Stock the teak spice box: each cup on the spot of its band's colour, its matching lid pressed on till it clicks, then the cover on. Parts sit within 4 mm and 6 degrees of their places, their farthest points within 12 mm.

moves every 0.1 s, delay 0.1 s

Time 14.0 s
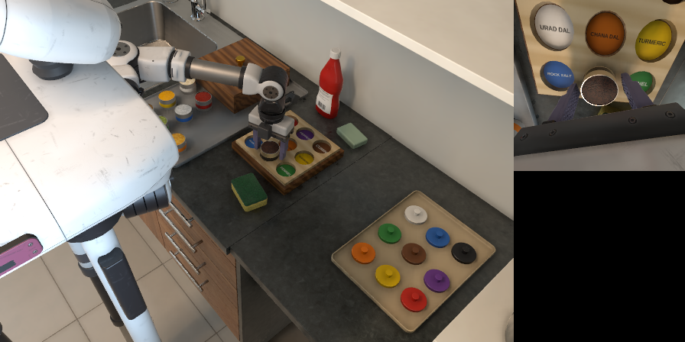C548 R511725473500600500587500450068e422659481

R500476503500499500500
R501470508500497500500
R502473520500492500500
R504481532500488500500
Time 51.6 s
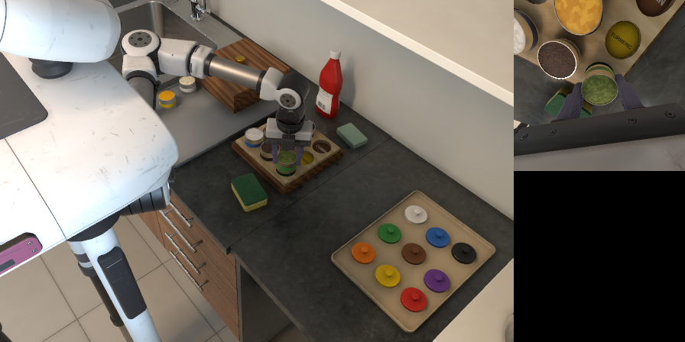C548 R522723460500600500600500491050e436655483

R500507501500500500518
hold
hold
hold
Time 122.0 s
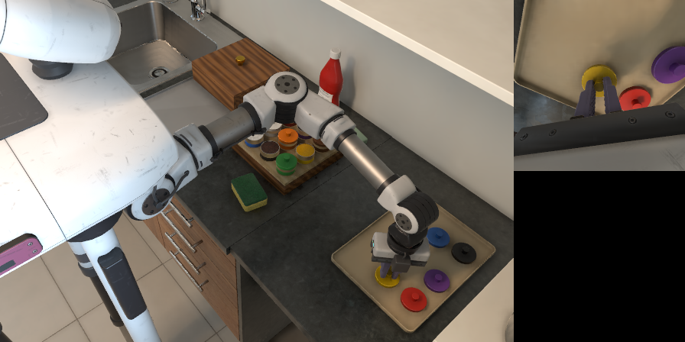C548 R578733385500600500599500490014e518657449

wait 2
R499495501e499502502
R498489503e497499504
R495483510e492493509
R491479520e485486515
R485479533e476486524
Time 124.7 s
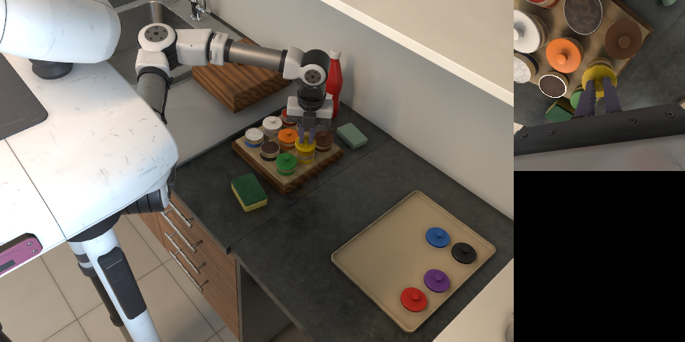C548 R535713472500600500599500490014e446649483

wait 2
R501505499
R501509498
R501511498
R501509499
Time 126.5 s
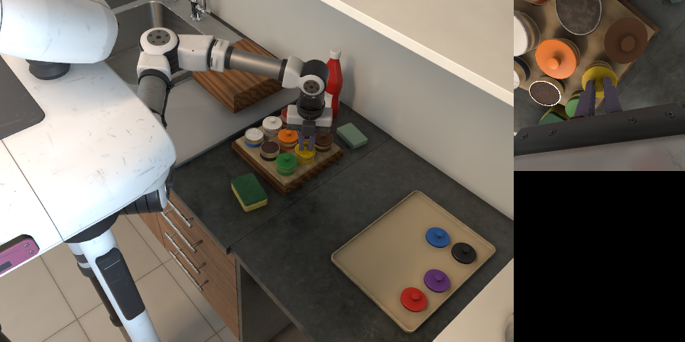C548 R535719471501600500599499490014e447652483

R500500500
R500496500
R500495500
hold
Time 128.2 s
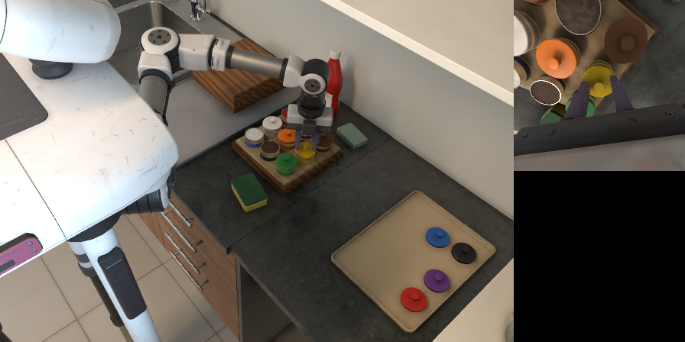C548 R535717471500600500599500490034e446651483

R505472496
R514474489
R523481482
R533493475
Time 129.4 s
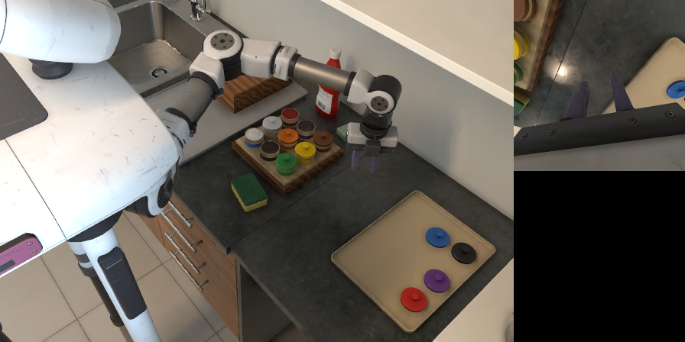C548 R573712443499600500600501490034e491649471

R543512466
R543514466
R542515467
R542515467
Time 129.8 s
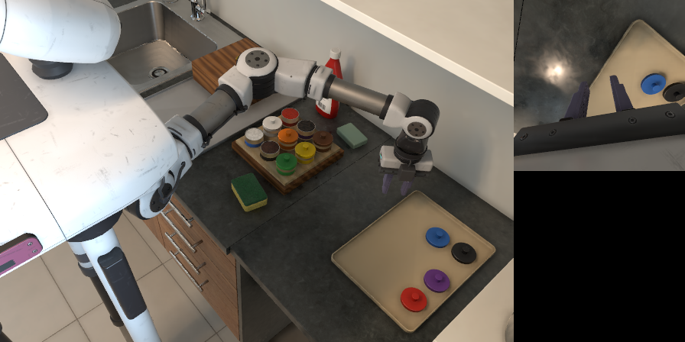C548 R591717429499600500600501490034e509654458

R542516468
R539516470
R535515473
R526511480
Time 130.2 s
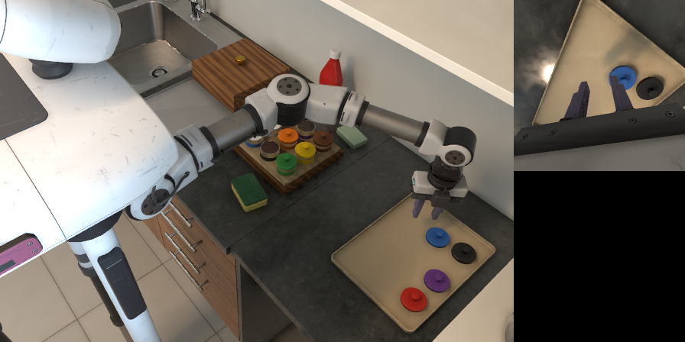C548 R608724417499600500599501490034e524660441

R516508488
R508504495
hold
hold
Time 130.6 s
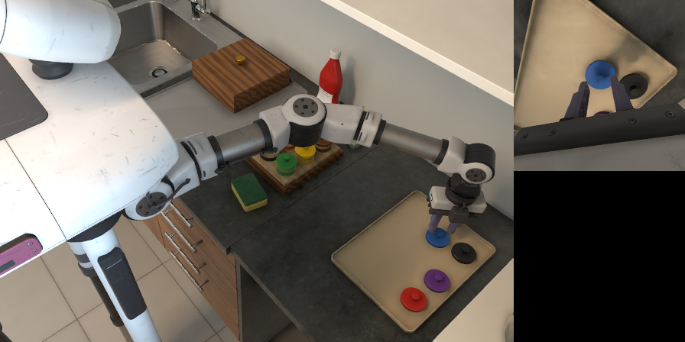C548 R614727412500600500600500490034e527662435

hold
R500503500
R500507500
R500512500
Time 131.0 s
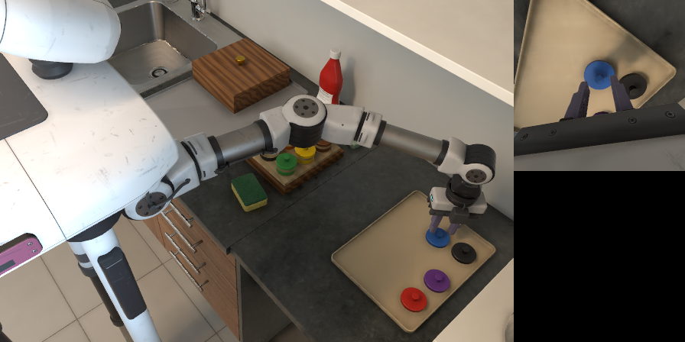C548 R614728412500600500599500490034e527662435

R501513500
R501511500
R500507500500500500466
hold
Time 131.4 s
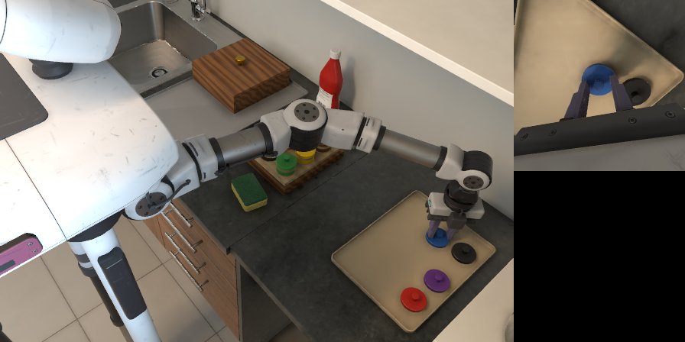C548 R614732412500600500599500490034e528665435

R500502500
R500501500
hold
hold
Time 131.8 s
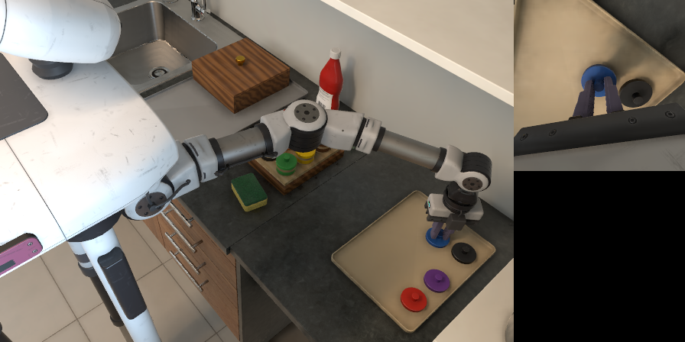C548 R614733412500600500599500490014e528665435

hold
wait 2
R499495501
R497489502
R489482507
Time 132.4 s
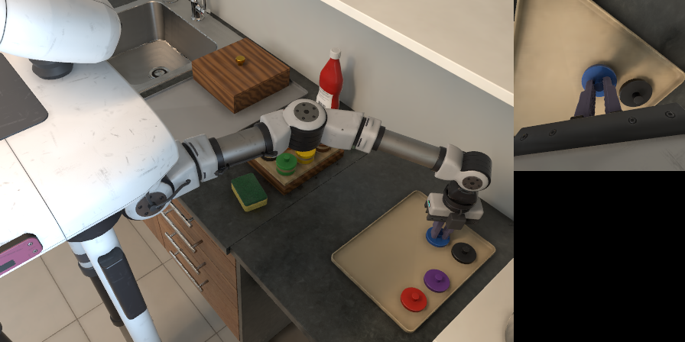C548 R614731412500600500599500490014e527664436

R480478513
R469478522
R461481527
R455485531
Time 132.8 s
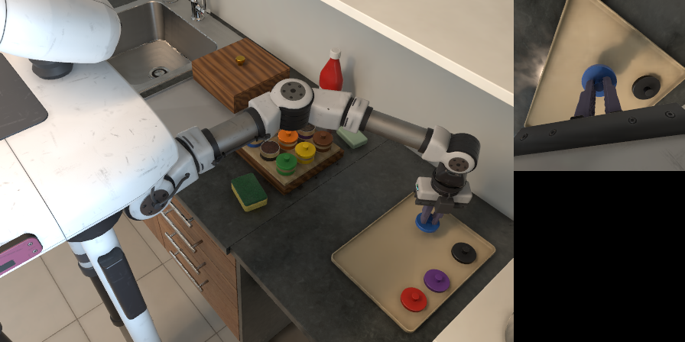C548 R602722420501600500599499490014e517657450

R453486532
R453486533
R453487532
R453488532
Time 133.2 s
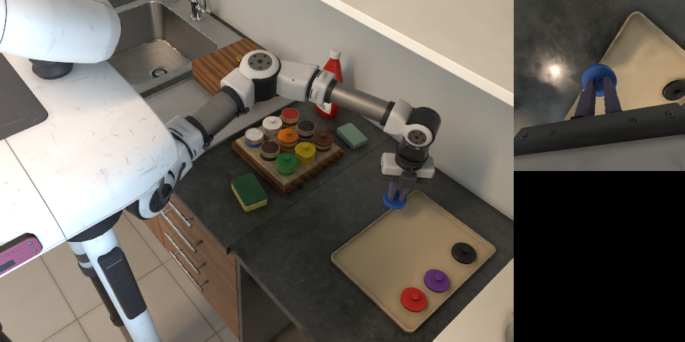C548 R583717433501600500599499490014e499652466

R453488532
R452488533
R452489533
R453489533
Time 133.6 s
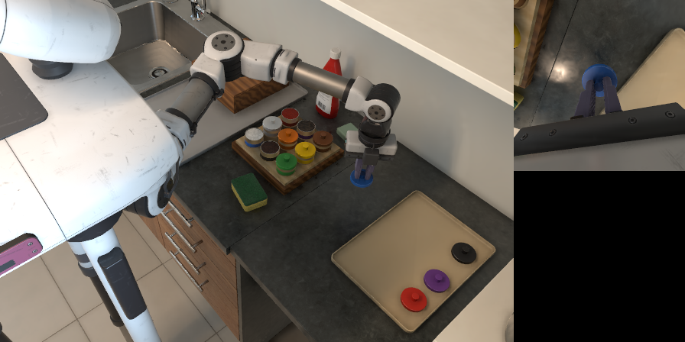C548 R563712445501600500600499490014e479648477

R453490533
R453491533
R452493533
R452495532
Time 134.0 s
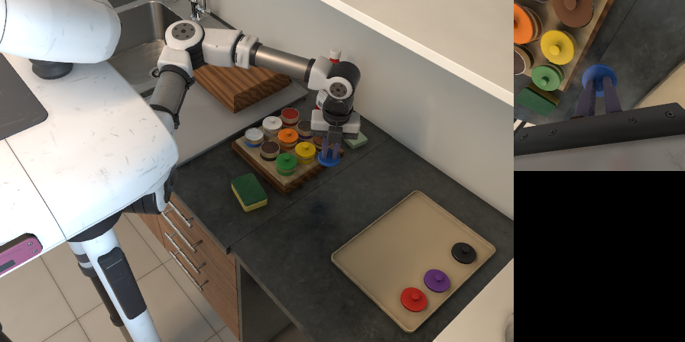C548 R543708458500600500600499490014e456646481

R452498532
R452500533
R452503533
R452505533
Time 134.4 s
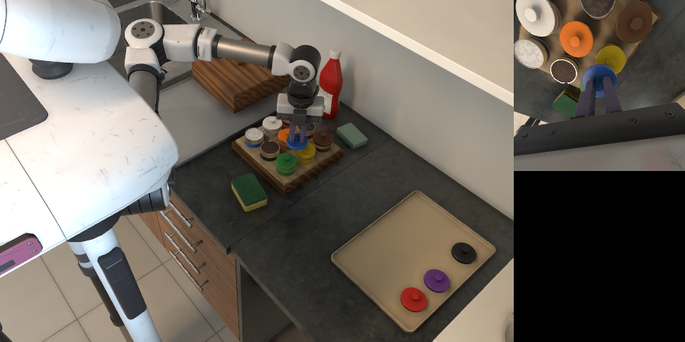C548 R523708471500600500600500490014e434646481

R453508532
R456509530
R461510526
R471509519
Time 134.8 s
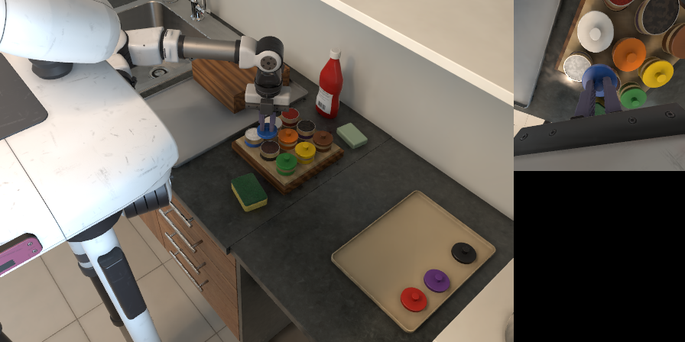C548 R505711483500600499599500490014e415649477

R482506513
R492503507
hold
hold
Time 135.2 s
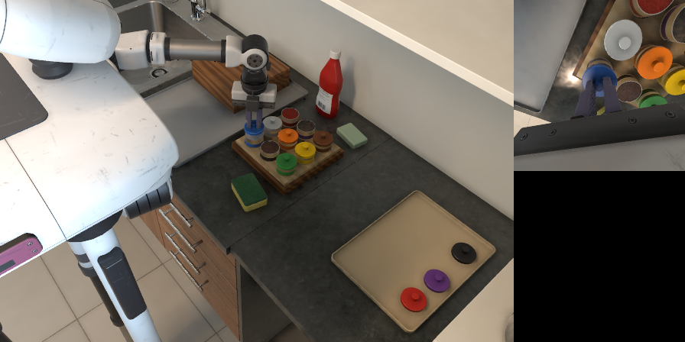C548 R500713487500600500599500490014e411651475

hold
R500504499
R500509499
R500511499
R500510500
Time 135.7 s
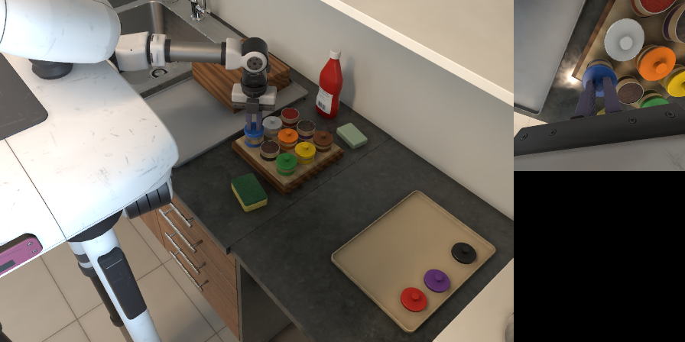C548 R500716486500600499600500490014e411652476

R500509500
R500508500
R500509500
R500511500
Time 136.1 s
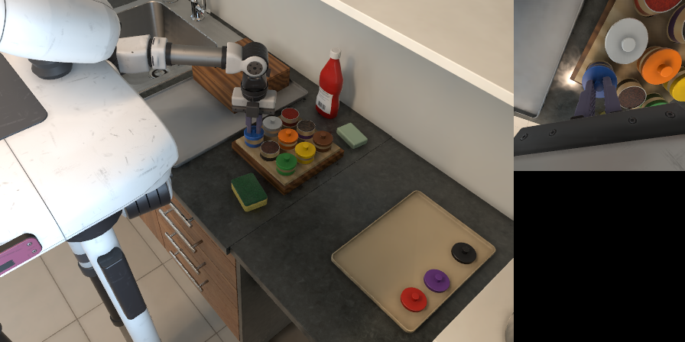C548 R500718486500600500599500490014e411653476

R500513500
R500515501
R499517501500500500500
R499519501
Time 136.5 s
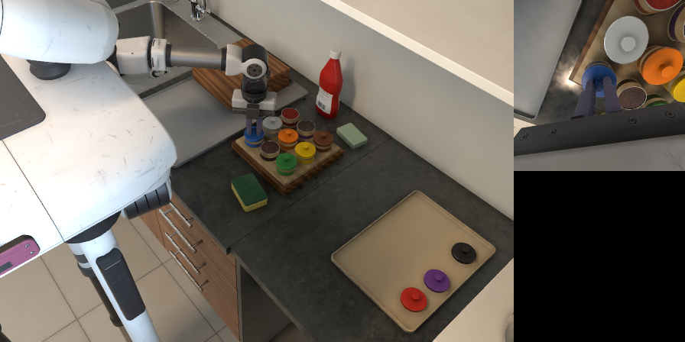C548 R500719486501600500599499490014e411654476

hold
hold
R499513501
R499507501
R499502501
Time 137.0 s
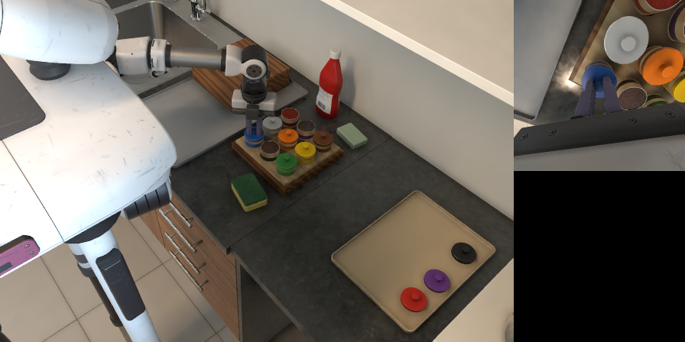C548 R500719486501600501599499490014e411653476

R499498501
R499497501
hold
hold
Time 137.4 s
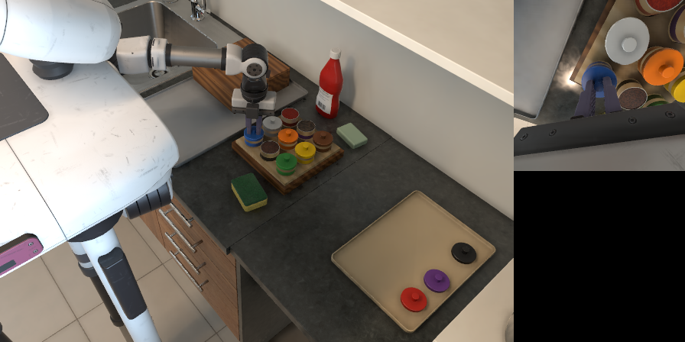C548 R500719486500600500599500490014e411653476

hold
R500501500
R500503500500500500520
hold
hold
